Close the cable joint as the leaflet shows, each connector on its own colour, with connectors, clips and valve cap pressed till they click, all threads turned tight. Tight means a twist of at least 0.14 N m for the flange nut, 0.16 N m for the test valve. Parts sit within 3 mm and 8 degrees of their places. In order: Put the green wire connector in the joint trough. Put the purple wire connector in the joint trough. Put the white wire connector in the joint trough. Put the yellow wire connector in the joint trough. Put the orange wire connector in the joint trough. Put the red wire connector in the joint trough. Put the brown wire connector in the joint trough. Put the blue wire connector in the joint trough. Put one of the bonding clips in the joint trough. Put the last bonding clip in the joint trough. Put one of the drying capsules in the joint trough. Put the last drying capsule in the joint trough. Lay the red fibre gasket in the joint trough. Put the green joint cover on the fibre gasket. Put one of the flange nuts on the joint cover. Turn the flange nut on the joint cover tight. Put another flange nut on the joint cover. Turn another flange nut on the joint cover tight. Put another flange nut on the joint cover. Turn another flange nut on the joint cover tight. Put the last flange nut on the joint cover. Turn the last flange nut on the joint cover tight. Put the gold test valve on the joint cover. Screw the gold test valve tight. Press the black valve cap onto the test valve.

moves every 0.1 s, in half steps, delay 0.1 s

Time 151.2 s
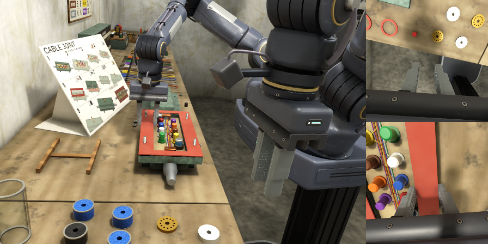C523 R484590458500600500400500492037e508497524 L534554330499600500478500598026e592460370

R503500500500500500510
R501500502500500500509
hold
hold
hold
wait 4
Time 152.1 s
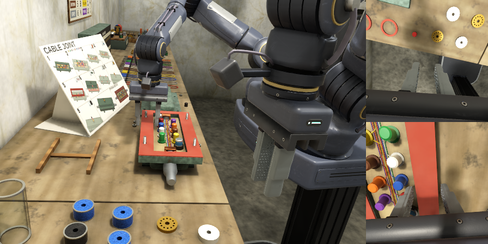C523 R484590458500600500400500492046e508497524 L534554330499600500478500598026e592460370

hold
R503482500
R503468503
R504462520e518482521
R505464543e525482539
R506470571e538476557
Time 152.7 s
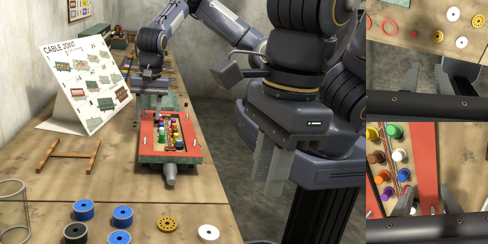C523 R484584460500600500400500492046e510495526 L534554330499600500478500598026e592460370

R507476594e549472566
R509482606e557474570
R510486610
R510490607
R509492606
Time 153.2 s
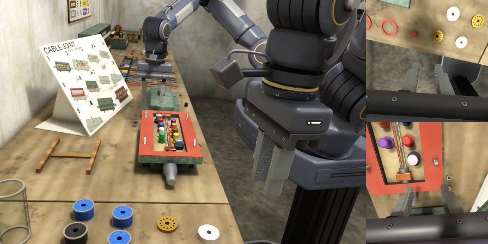C523 R486579485500600500400500492046e524488543 L534554330499600500478500598026e592460370

R509492608
R510494610e563484543
R509494608e561490540
R507496610
R509498606
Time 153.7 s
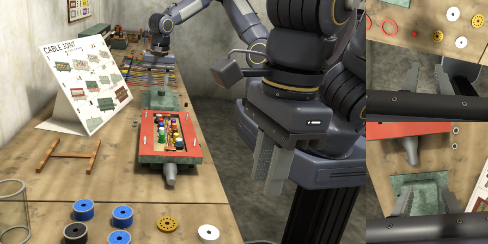C523 R488578514500600500400500492046e541482555 L534554330499600500478500598026e592460370

R510500610
R510502610
R509506606e536506524
R508512596e529512525
R507516576e518516521
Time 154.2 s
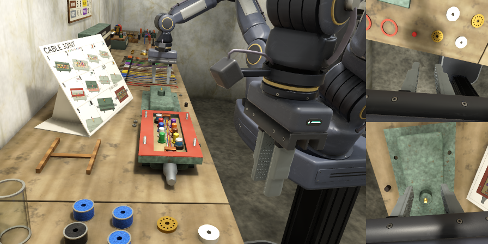C523 R490579542500600499400500492046e554481561 L534554330499600500478500598026e592460370

R505520551501498502500
R503520529
R502512511
hold
hold
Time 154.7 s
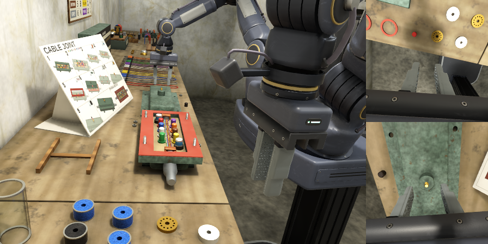C523 R490583552500600500400500491046e556484565 L534554330499600500478500598026e592460370

hold
hold
hold
R503498497
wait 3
R502506499
R502514499
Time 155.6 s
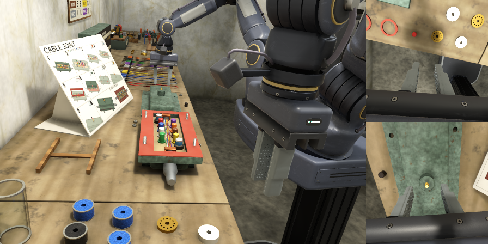C523 R490583552500600500400500491046e556484565 L534554330499600500478500598026e592460370

R503524500
R503532500
R503536500
R503532500
R502524499
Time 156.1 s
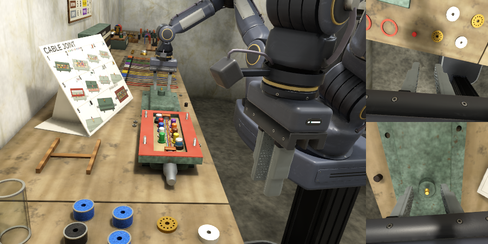C523 R490590552500600500400500491046e554488567 L534554330499600500478500598026e592460370

R502512499
R502506499
hold
hold
R503498500500500500472
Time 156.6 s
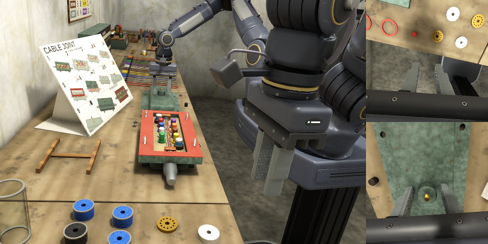C523 R490594552500600500400500491046e552490568 L534554330499600500478500598026e592460370

hold
hold
hold
hold
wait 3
R502482499
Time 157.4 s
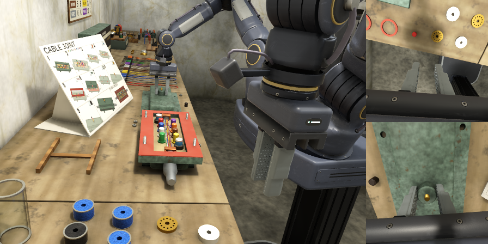C523 R490594552500600500400500491031e552490568 L534554330499600500478500598026e592460370

R503464495
R502436477500500500500
R505412456e518454472
R505414430e513454466
R511430414
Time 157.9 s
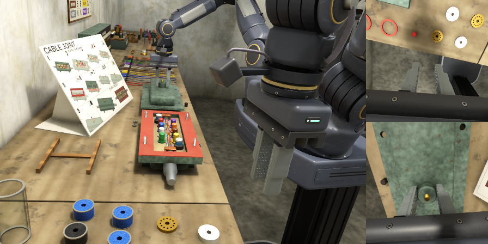C523 R491581546501600500400501492031e555483564 L534554330499600500478500598026e592460370

R512450403
R511456399
R511464396
R511468393
R511474396e465502480
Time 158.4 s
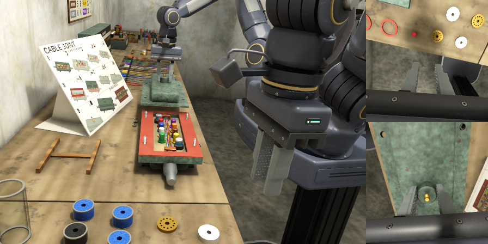C523 R494571520500600500400500492031e554475555 L534554330499600500478500598026e592460370

R512476395
R511480393
R511482393
R513482392
R512482395
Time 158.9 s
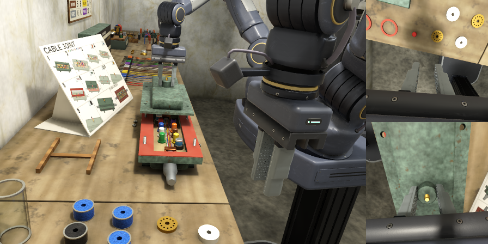C523 R496567492500600501400500492031e542476548 L534554330499600500478500598026e592460370

R512486395e434520457
R511488393e432524448
R513490392
R512494395
R513500410
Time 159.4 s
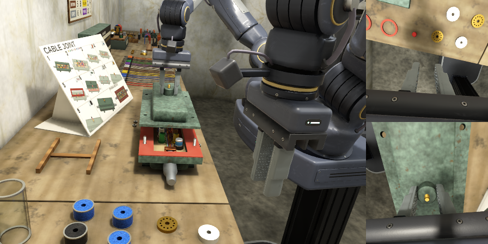C523 R499566464500600500400500492031e526480534 L534554330499600500478500598026e592460370

R509506427
R505512456
R504514480
R503508495
hold
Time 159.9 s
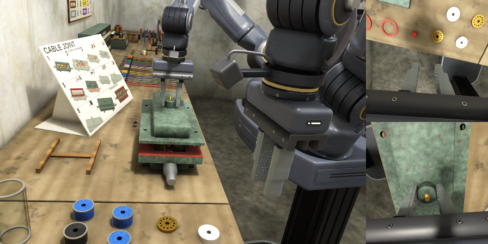C523 R501571450500600500400500491031e516484522 L534554330499600500478500598026e592460370

hold
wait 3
R501492504
hold
R501492504
hold
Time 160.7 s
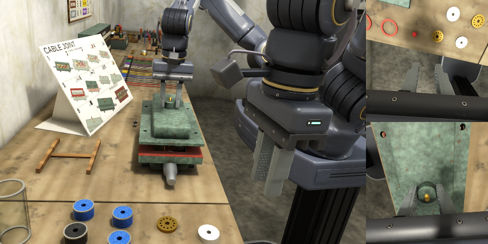C523 R500571450500600500400500491031e516484522 L534554330499600500478500598026e592460370

hold
R503498500
R503502500
R504504502
R503502503
R503500503e492512499
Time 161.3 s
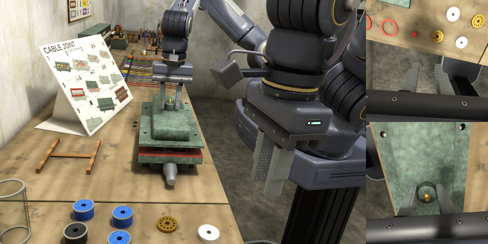C523 R500573450500600500400500491031e516485521 L534554330499600500478500598026e592460370

R503500500e492512499
Re496504498
hold
hold
hold
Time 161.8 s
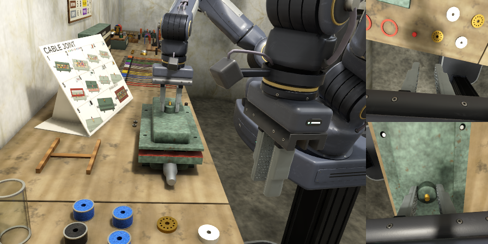C523 R500574450500600500400500491031e514486521 L534554330499600500478500598026e592460370

R501498502
R501504502
R503506503
R503504503
R501502502
R503500500
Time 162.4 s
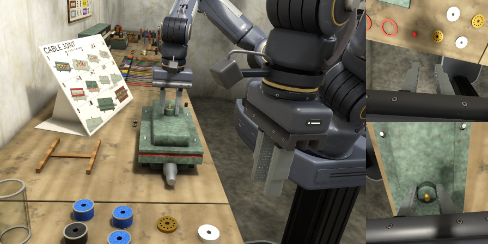C523 R500577450500600500400500491031e514487521 L534554330499600500478500598026e592460370

R503498500
hold
R501494502
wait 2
R501500502500500500511
hold
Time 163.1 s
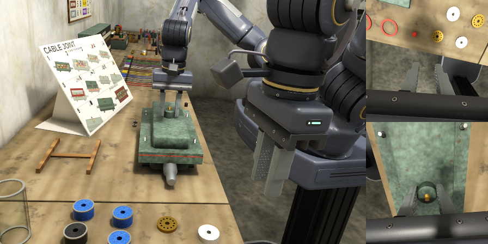C523 R500578450500600500400500491031e513488521 L534554330499600500478500598026e592460370

hold
hold
hold
hold
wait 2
R501482502
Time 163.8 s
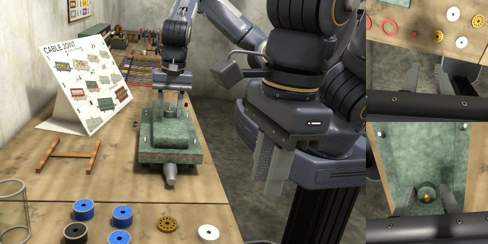C523 R500578450500600500400500491042e513488521 L534554330499600500478500598026e592460370

R501466502
R503458500
R504458502
R501458502
R501460502
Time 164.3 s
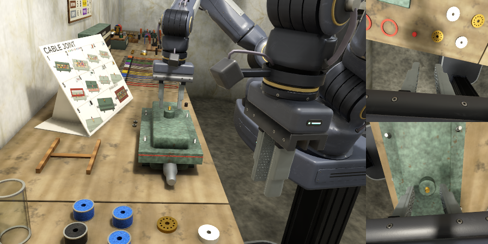C523 R501571450500600500400500491042e516484522 L534554330499600500478500598026e592460370

R501474502
hold
hold
hold
B499497500
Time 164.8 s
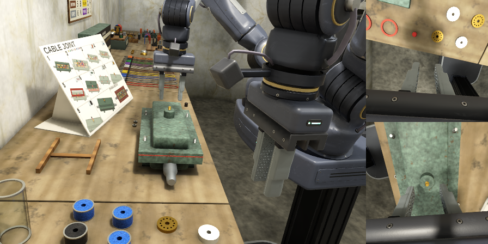C523 R500565450500600500400500491042e518482522 L534554330499600500478500598026e592460370

B496487500
B492473500
B488458500
B485449500
B483444500
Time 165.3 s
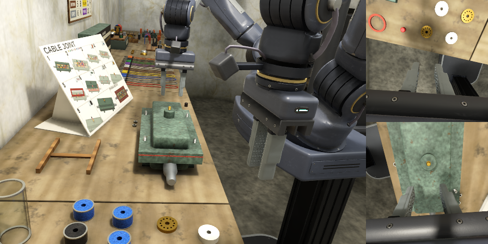C523 R501565463500600500400500491042e519482533 L535554343499600500478500598026e593459380

B482442500
B483445500
B485452500
B489463500
B493477500
